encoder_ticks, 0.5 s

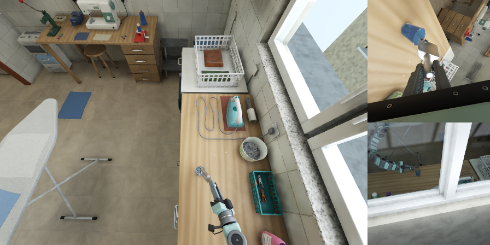R joints 55 -5 24 28 107 -28 -34, 400 -69 166, 63 60 -49, -15 71 68, 21. Torso joints 525. Base. Camera 274 34 973, 39 25 -89, 53 -85 0
2677,1992,2326,2369,3263,1731,1666,21,525,0,0,2048

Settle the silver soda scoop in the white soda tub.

2676,2011,2279,2348,3234,1683,1341,0,525,0,0,2048
